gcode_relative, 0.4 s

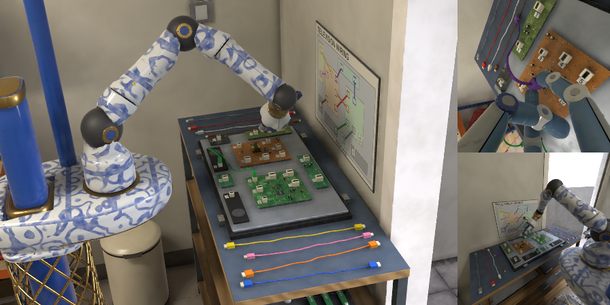R 567 162 146, 2 73 -69, 0 -69 -73, 22, tips 0 28 102, 14 5 151, -13 4 151. Base. Camera 118 -1570 1053, 15 86 -49, 98 -21 -6

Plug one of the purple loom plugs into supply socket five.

G91 G1 X0.0 Y-17.9 Z-36.4 A1.1 B0.2 C0.0 S6.5
